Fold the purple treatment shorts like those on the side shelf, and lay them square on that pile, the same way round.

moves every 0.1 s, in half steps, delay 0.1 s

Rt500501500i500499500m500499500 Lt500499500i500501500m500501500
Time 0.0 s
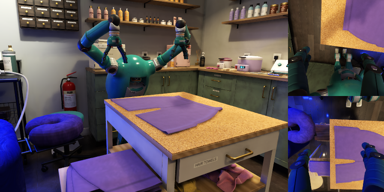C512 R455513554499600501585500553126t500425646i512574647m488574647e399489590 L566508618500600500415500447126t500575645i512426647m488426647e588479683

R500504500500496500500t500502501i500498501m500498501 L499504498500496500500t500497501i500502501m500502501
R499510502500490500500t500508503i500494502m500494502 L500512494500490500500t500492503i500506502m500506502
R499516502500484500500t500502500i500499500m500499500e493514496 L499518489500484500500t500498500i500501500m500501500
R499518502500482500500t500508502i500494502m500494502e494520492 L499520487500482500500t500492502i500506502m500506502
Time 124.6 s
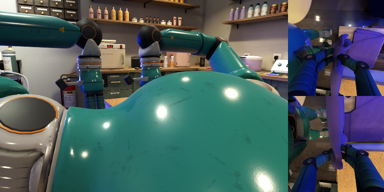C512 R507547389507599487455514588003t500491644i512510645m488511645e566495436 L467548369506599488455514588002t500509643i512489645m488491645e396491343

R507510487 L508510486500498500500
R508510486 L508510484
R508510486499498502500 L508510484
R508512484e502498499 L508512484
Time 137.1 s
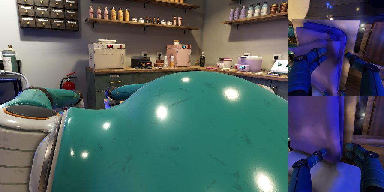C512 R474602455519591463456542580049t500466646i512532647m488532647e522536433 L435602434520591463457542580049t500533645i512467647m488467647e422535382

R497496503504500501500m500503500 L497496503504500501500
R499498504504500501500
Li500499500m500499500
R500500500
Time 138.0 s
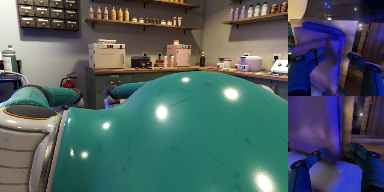C512 R474599455518592466456538581058t500462645i512537647m488537647e526532435 L435599434518593466456538581059t500538645i512463647m488463647e418531380

R498456491507502504500t500496500i500504500m500504500 L500458494507500504500t500504500i500496500m500496500
R498452491507500504500t500496500i500504500m500504500 L500452494509500504500t500504500i500496500m500496500e474454481
R499448489507500504500t500496500i500504500m500504500 L498448491509500504500t500504500i500496500m500496500
R500448484509500504500t500496500i500504500m500504500 L498446483509500504500t500504500i500496500m500496500
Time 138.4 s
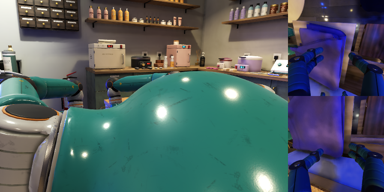C512 R473591454515595471455533583066t500458645i512541647m488541647e531527437 L435591433515595471455532583066t500542645i512459647m488459647e414524377

R502448476509500504500t500496500i500504500m500504500 L500448475509502504500t500504500i500496500m500496500
R504448470507500504500t500496500i500504500m500504500 L502448469509502504500t500504500i500496500m500496500
R505446466507502506500t500496500i500504500m500504500 L503446466509500504500t500504500i500496500m500496500
R505446464509500504500t500496500i500504500m500504500 L501446463507500504500t500504500i500496500m500496500
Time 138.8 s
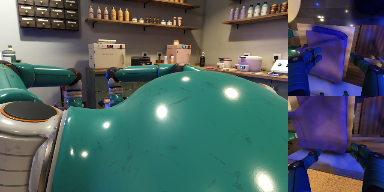C512 R474578448511597478454525586076t500453646i512546647m488546647e540517439 L435578428510597479454523586076t500547645i512454647m488454647e405513368

R505444464509500504500t500497500i500504500m500504500 L502444461507500504500t500504500i500496500m500496500
R505444464509500504500t500496500i500505500m500505500 L502444461509500504500t500504500i500496500m500496500
R505444464507500504500 L504444462509500504500
R506444462507500504500t500495500i500505500m500505500 L503446464507500504500t500504500i500495500m500495500
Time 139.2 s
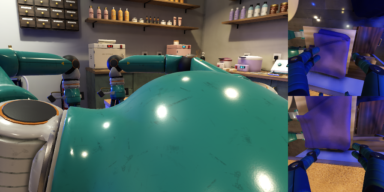C512 R475568442508599485454517587084t500449646i512550647m488550647e544511439 L435568421507599485454517587085t500551646i512450647m488450647e401507361

R505446464507500504500t500497500i500503500m500503500 L501448463507500504500i500497500m500497500
R505448466507500504500t500495500i500504500m500505500 L501448465507500504500t500505500i500495500m500495500
R505450466507500504500t500497500m500503500e513462489 L503450466507500504500t500503500i500497500m500497500
R504452468507500504500t500495500i500505500m500505500 L504452468507500504500t500505500i500495500m500495500e492472467
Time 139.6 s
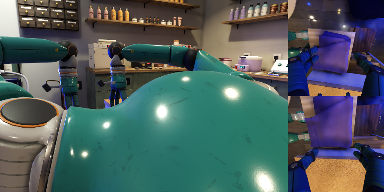C512 R476556434505599491453510588093t500444646i512554647m488555647e548504438 L436556413504600492453509588093t500556646i512446647m488446647e397500353

R506456470507500504500t500497500i500503500m500503500 L502456469507500504500t500503500i500497500m500497500e494472467
R505458472507500504500t500495500i500505500m500505500 L501460471506500502500t500505500i500495500m500495500
R504462476505500503500t500497500m500503500 L501462473506500502500t500503500i500497500m500497500
R501468480503500503500t500495500i500505500m500505500 L502466478505500503500t500505500i500495500m500495500
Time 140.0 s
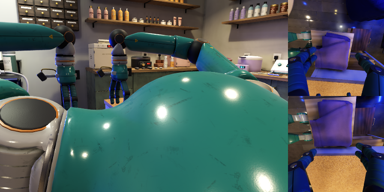C512 R478545427501600497453503588104t500439646i512560647m488560647e551496435 L436546406501600498453503588104t500561646i512440647m488440647e395494344

R503474482504500501500 L503472482503500503500
R501484488 L501486490
R501494496 L501496496500500500500
R500500500500500500500 L500500500
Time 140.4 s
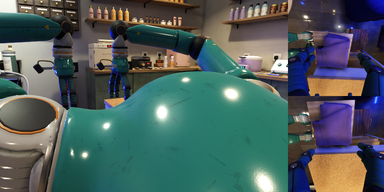C512 R478541424500600500453500588112t500435646i512564647m488564647e551494434 L436541402500600500453500588112t500565646i512437647m488437647e394493342

hold
hold
hold
hold
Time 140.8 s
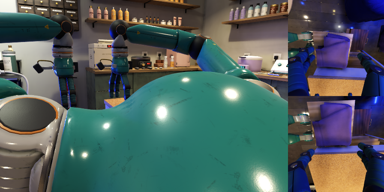C512 R478540424500600500453500588112t500435646i512564647m488564647e551494434 L436541402500600500453500588112t500565646i512437647m488437647e394493342

hold
hold
hold
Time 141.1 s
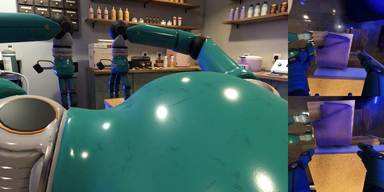C512 R478541424500600500453500588112t500435646i512564647m488564647e551494434 L436541402500600500453500588112t500565646i512437647m488437647e394493342

hold
hold
hold
hold
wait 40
done
